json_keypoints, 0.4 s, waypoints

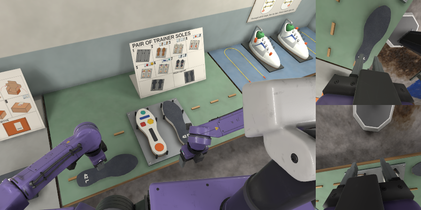R 345 -30 87, 0 0 -100, -30 95 0, 68. L 347 343 121, 0 0 -100, -84 -54 1, 30. Base. Camera -25 190 968, 60 -10 -79, -10 -99 5
{"right": {"points": [345.0, -29.9, 206.5, 358.3, -71.9, 86.5, 332.0, 12.3, 86.6]}, "left": {"points": [347.9, 343.1, 241.2, 326.4, 329.0, 121.4, 368.3, 356.1, 121.1]}, "base": [0.0, 0.0, 0.000]}

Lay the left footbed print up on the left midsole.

{"right": {"points": [341.8, -30.4, 207.1, 355.9, -72.2, 87.1, 329.2, 11.8, 87.1]}, "left": {"points": [343.7, 342.7, 236.2, 306.5, 319.1, 115.9, 383.2, 366.0, 116.5]}}
